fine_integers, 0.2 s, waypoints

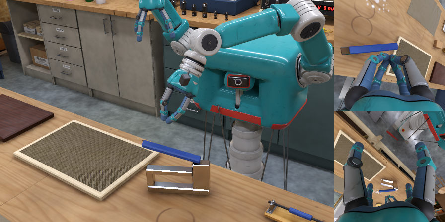R 389 -154 339, 0 0 -100, 0 100 0, 126, tips 0 -73 123, 72 0 123, 0 72 123, -72 0 123. L 644 81 213, 56 -19 -81, 77 -24 59, 2, tips 0 7 123, 9 0 124, 0 -8 124, -9 0 124. Camera 1341 632 696, -69 -55 -46, -60 80 -5
38930,-15429,33856,11,-31395,-17,12610,0,-7254,12323,7235,0,12329,0,7235,12329,-7235,0,12329,64418,8113,21260,20871,15303,4852,175,0,697,12313,899,0,12431,0,-818,12371,-902,0,12433

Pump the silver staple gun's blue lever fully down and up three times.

38927,-15391,33851,9,-31401,-11,12610,0,-7253,12323,7235,0,12329,0,7235,12329,-7235,0,12329,64858,8046,21026,20893,15290,4849,52,0,667,12300,648,0,12327,0,-764,12357,-648,0,12328
